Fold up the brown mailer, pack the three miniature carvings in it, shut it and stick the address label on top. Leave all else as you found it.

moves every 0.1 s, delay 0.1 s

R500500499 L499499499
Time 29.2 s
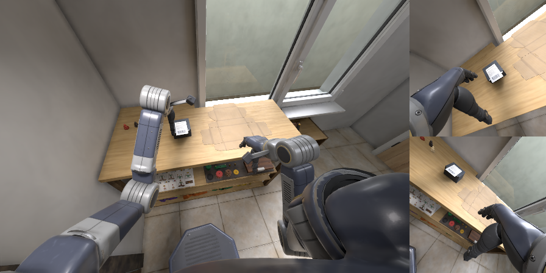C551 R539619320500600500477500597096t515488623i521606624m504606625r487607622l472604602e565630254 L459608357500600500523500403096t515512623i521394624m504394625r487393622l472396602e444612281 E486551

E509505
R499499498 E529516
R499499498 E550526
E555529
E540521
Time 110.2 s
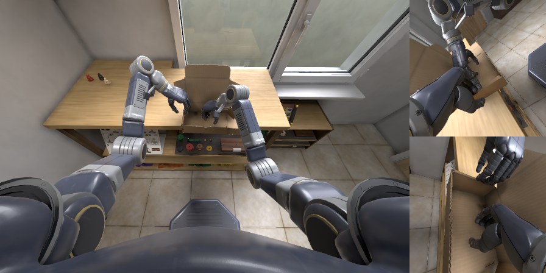C558 R503639362504600497419505558040t515519624i521573624m504574625r487576622l472578609e546619286 L467624364501600500400501507021t515472624i521436624m504437623r488434622l472432609e432604302 E500558

R502512499 Lm499496503
Ri500505502 Li500497501m499495503
Ri500506502m500503502 Li500496502m499494504
hold
Li500495502m500493504
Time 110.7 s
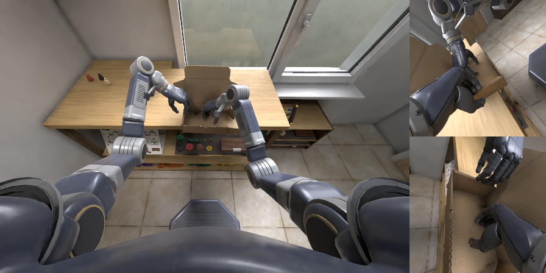C558 R503639363504600498419504558040t515519624i521573625m504575625r487576622l472578609e546619286 L467624364502600501400502507020t515472624i521436625m504437623r488434622l472432609e432604302 E500558

Ri500507501 Lm500492504
Rm500503501 L492508501499497501500t500501500i500494501m500491504r500499500
L476495501498492497500i500493501
L466485502497488493500t500502500i500495500m499493503r500498500l501498500
Ri499508501 L470482504497487489500i500501499m499500500
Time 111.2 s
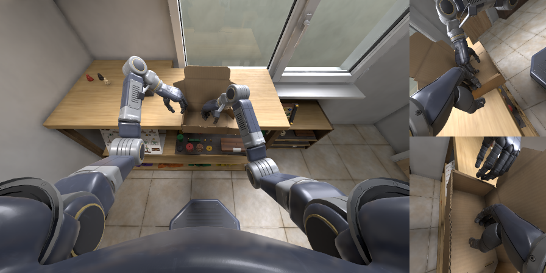C558 R503639362503600497419504558040t515519624i521573625m504574625r487576622l472578609e545619285 L460622364506600499400506499029t515473624i521430626m504428628r488433622l472432609e430605301 E500558

Ri499509502 L480485506497488488500t500502500m500503498r500498500l500498500
Ri499510502m500505502 L488492507497489488500m501504498
Ri499510502 L493496508496489487500t500502500m501502498r500498500l500498500
Ri499511501 L495498508496489487500r500499500
Ri499511501 L496499509496489487500i500499500r500499500l500498500
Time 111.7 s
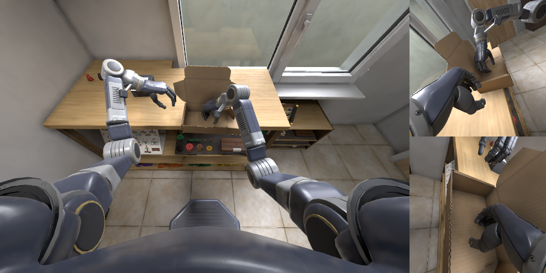C558 R503639362504600497419505558040t515519624i521573626m504575625r487576622l472578609e546619285 L453616367530595496407528476029t515475624i521431625m504431625r488431622l472429609e426605299 E500558

Rm500505501 L496499510496489487500
Ri499512501 L496498511495489487500t500501500
L497497514493489487500
Ri499513501 L498497517492490488500
L499496518492490489500
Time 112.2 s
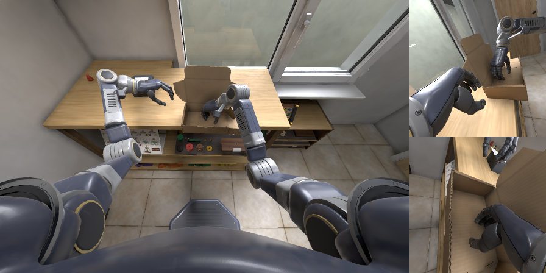C558 R503639362504600497419505558040t515519624i521573626m504575625r487576622l472578609e546619285 L452614374553585495424545454031t515476624i521430625m504430625r487430622l472427609e426606299 E500558

L499496518492489489500
L500495517492489489500
Ri499514500 L504494519492490489500
L510490525491490490500
L519487527490490492500
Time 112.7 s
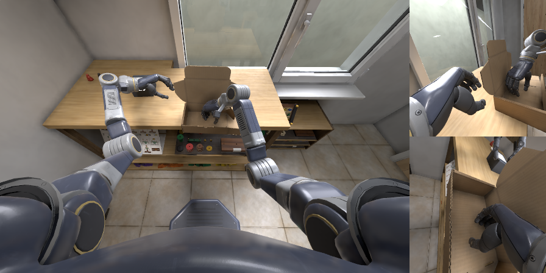C558 R503639362504600497419505558041t515519624i521574625m504576625r487576622l472578609e546619285 L453611384571570494445550433031t515476624i521430625m504431625r487430622l472427609e427603302 E500558

L531488520491491495500
Ri499514501 L534492507493493497500
L520497490495495499500
Rm499504502 L506500478497497500500
L502501474497498500500
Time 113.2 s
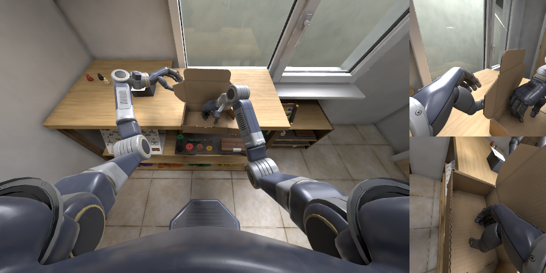C558 R503639362504600497419505558041t515519624i521575625m504576625r487576622l472578609e546619285 L465606387576565495458543420031t514476624i521430625m504430625r487430622l472427609e434605301 E500558

Ri499514501 L505501475497498500500
Rm500503502 L511501478t502501501
Ri499515501 L516501484t504502501
L520500495502503499500t507503501
L522499503506506499500t508503501
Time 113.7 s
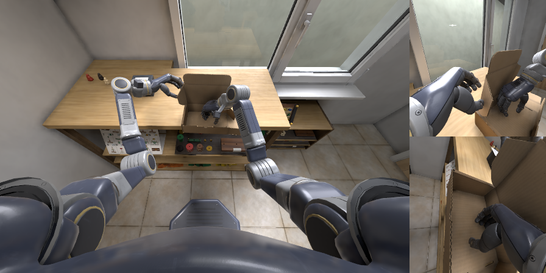C558 R503639362504600498419505558041t515519624i521575625m504576625r487576622l473577609e546619285 L470606376576565495460541418030t511475624i521430625m504430625r487430622l472427609e438615291 E500558

Rl499501499 L521499507509509499500t508502501
Ri500515501m500503502 L521499507511510499500
L522500506512510499500
L522500506513510499500t503498500
L520499505513511500500t502496500
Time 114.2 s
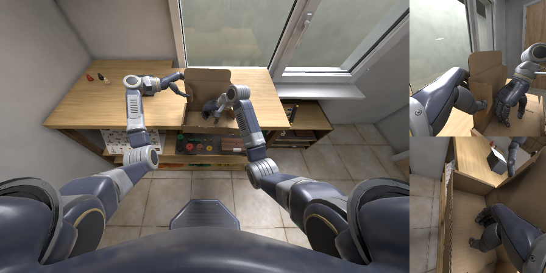C558 R503639362504600498419505558042t515519624i521575625m504576625r487576622l472578609e546619285 L481605379577564495449556435035t518480625i521430625m504430625r487430622l472427609e440611295 E500558

Ri500514501 L514499504511509500500t500495499
Rl500500501 L507500502t499495499i500501500
L504500500502501500500t498494499
Lt497495499
Ri501514501 Lt497495499
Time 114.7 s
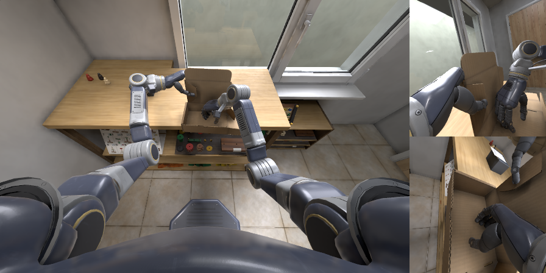C558 R504639362504600498419505559042t515519624i520576625m504576625r487576622l472578609e546619285 L485605380577564495444564448033t518478625i521430625m504430625r487430622l472427609e442608299 E500558

Lt497495499
L498500501499499501500t497496499i500498500m500498500r500498500l500499500
Ri501513501m500502501 L485500501497497502500t497497499
L472500500495495502500t497499499i500497500m500498500r500498500l500498500
Ri501512501 L465500500495495501500t497500500
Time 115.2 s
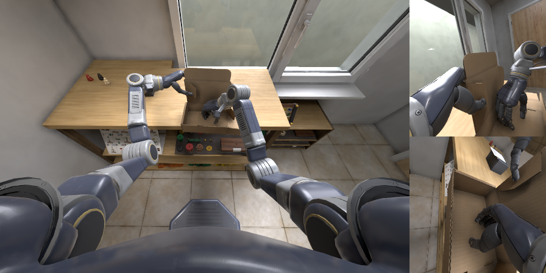C558 R503639362504600498419504559043t515519624i521577626m504577626r487576622l472578609e545619285 L480605380576564495444562444032t516475624i521428625m504429625r487428622l472427609e440608299 E500558

L464500500496497500500t498502500i500499500m500498500r500498500l500498500
Rm500500501 L465500498t500503501
Ri502511501 L472500498t501503500
L485500499t501503500
Li500501500
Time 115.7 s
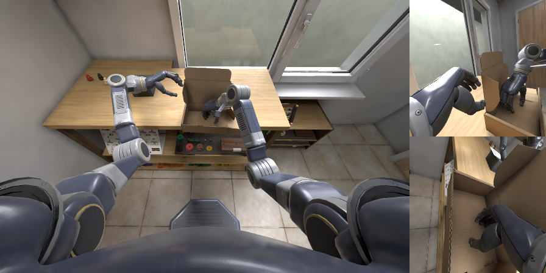C558 R503639362504600498419504559042t515519624i521576626m504576626r487576622l472578609e546619285 L464605379577564495447559439037t514478624i521426626m504427625r487426622l472425609e433607299 E500558

Lt501501500
Rm499500500
Ri501511500
Rt500498500i501513500m499502500r500502500l500502500 L500500500500499501500
R505509497498495497500t500493500i501519499m499509500r500507500l500506500 L499502492503498505500
R511503497498488498500t500497500i501516500m499505500r500502500l500502500 L497504482508497511500
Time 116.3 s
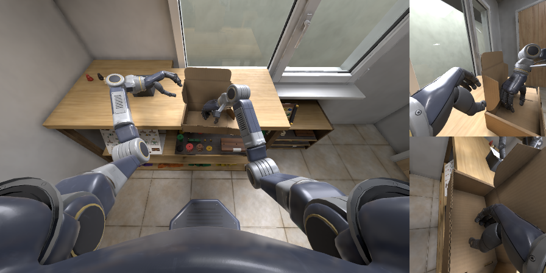C558 R503639362504600498419504559042t515519624i521576625m504575625r487576622l472578610e546619285 L463604379576565495447558439038t515480624i521427626m504427625r487426622l472425609e433607299 E500558

R514498498499486499500t500491500i501522498m499512500r500509500l500508500 L495504477511497514500
R515493499499486499500t500496500i501513498m500507499r500503500 L495503475511496515500
R515488500500485500500t500488500i499505499m500514499r500511500l500509498 L496503474511496514500
R515485499501485501500t500487500i499500501m501510500r500513500l500509496 L497504475511497514500
R512473498500491501500i499498501m501507500 L500505476511497515500
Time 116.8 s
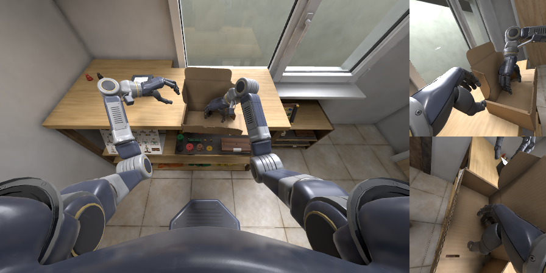C558 R511636361505600498407505537070t515509624i522599624m503590625r487585622l472589609e549615288 L460607368558580514437555445038t515480624i521427626m504427625r487426622l472425609e434617286 E500558

R508459496t500497500i500495501m501499500r500503499l500505498 L503505477510496514500t500501500i500499500m500499500r500499500l500499500
R514461487501504503500t500494500i500502500m500503500r500505500l499506497 L509506477503494513500
R527472476503509506500t500497500i500501500m500501500r500502500 L516507477494492513500t500502500i500498500m500499500r500499500l500498500
R537483468504512508500t500492499i500505500m500507500r500508500l500507497 L523507479490491512500m500499500
R540489465503513509500t500498500m500502500r500502500l499506497 L528507482489491512500r500499500
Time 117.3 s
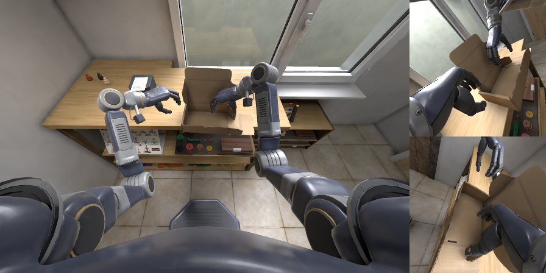C558 R519619356499600501407499535087t515496624i521598625m504598625r487598622l473594607e553614290 L462611356533591526429541443040t515480624i521426626m504426625r487425622l472424609e438625274 E500558

R540493463503513508500t500493499i500507499m500508500r500507500l499509496 L533508488489495512500
R538496462503513508500r500505500 L538509495489499513500
R534502460502512506500l499506497 L542512503489503513500
R531508457502510505500 L543514509489506512500
R529513456502510504500 L534522515491509510500
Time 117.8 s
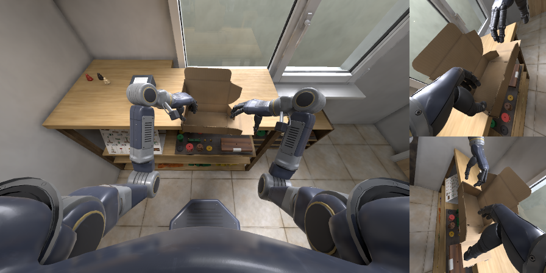C558 R539615336486598510419483556096t515488623i521605624m504606625r487606622l472602603e555625270 L480617351508599507427511433041t515481624i521425626m504425625r487424622l472423609e442622279 E500558

R527517457502510504500 L522532519495513507500
R520528468502507503500 L512539521497515505500
R511540481 L507540521498515504500
R504532491499501500500 L503531515499510502500
R501513497 L500520506
